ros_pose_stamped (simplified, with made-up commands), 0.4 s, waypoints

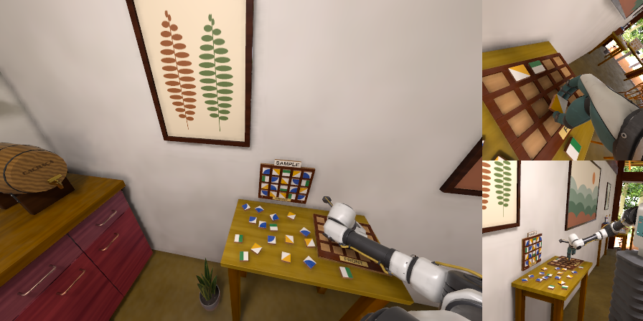R 266 -649 63, 1 1 -100, -24 -97 -1, 33, tips 15 23 124, 24 71 125, 7 71 125, -10 42 56, -22 42 51. Base. Camera 71 -46 730, 78 -37 -51, -43 -90 0
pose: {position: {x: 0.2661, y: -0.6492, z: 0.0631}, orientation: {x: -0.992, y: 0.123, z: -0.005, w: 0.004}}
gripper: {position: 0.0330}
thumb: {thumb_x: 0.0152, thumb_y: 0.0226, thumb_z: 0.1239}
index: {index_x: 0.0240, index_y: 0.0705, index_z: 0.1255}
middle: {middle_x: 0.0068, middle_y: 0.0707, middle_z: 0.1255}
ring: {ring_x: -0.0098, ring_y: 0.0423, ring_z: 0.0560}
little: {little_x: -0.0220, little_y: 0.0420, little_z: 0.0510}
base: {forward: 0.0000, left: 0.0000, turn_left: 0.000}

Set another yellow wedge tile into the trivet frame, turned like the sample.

pose: {position: {x: 0.2126, y: -0.7329, z: 0.0582}, orientation: {x: -0.961, y: 0.276, z: -0.001, w: 0.003}}
gripper: {position: 0.0184}
thumb: {thumb_x: 0.0172, thumb_y: 0.0366, thumb_z: 0.1209}
index: {index_x: 0.0233, index_y: 0.0640, index_z: 0.1242}
middle: {middle_x: 0.0064, middle_y: 0.0640, middle_z: 0.1237}
ring: {ring_x: -0.0108, ring_y: 0.0433, ring_z: 0.0560}
little: {little_x: -0.0214, little_y: 0.0412, little_z: 0.0517}
